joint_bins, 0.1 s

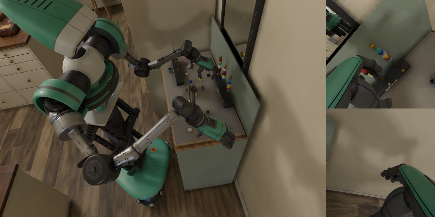R joints 70 41 -57 95 -131 83 -136, 578 -173 1158, 0 0 -100, 100 0 0, 96, tips 15 -12 123, 21 106 124, 4 106 125, -13 107 122, -28 104 102. L joints 17 15 -1 110 7 -90 11, 506 281 1029, -1 4 -100, -99 -15 1, 49, tips 15 -14 124, 24 -77 126, 6 -79 125, -10 -40 66, -21 -39 60. Torso joints 394. Base. Camera 580 -575 1865, -25 57 -78, 96 23 -14

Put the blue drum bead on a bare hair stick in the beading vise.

128 128 128 128 128 128 128 255 128 128 128 128 128 128 128 128 128 128 128 128 128 128 128 119 129 132 130 125 133 131 100 128 129 128 128 128 128 128 128 128 128 128 128 128 128 128 128 128 128 128
